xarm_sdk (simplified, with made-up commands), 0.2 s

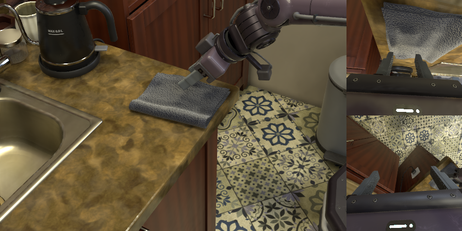R 498 -310 1047, 0 0 -100, 0 100 0, 110. L 666 -94 844, 52 -42 -74, 63 78 0, 45. Camera 872 718 1490, -15 -73 -67, -97 24 -5
right.set_servo_cartesian([497.7, -309.6, 1047.2, 179.8, 0.1, -180.0])
right.set_gripper_position(850)
left.set_servo_cartesian([666.0, -94.3, 844.2, 179.7, 42.0, 141.0])
left.set_gripper_position(351)

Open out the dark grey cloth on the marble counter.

right.set_servo_cartesian([497.2, -309.6, 1047.4, 179.9, 0.2, -180.0])
left.set_servo_cartesian([662.6, -84.4, 864.9, 179.8, 40.0, 138.8])
left.set_gripper_position(429)
